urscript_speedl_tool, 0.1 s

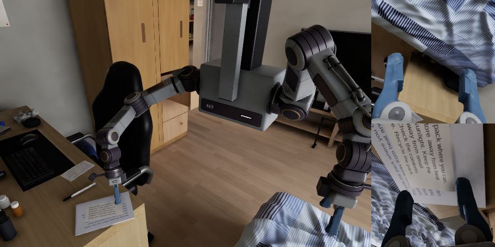R -266 696 677, 13 92 -36, -31 39 87, 55. L 356 459 391, -5 100 -2, -35 -4 -94, 72. Base. Camera 847, 1 47 88, 100 -1 0

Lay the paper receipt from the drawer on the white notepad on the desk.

speedl(in_tool([-0.006, 0.021, -0.149, 0.41, 0.03, -0.01]), a=5) # right
rq_move(60) # right
speedl(in_tool([0.000, 0.000, 0.000, 0.00, 0.00, 0.00]), a=5) # left
rq_move(0) # left
set_base([0.000, 0.000, 0.00])
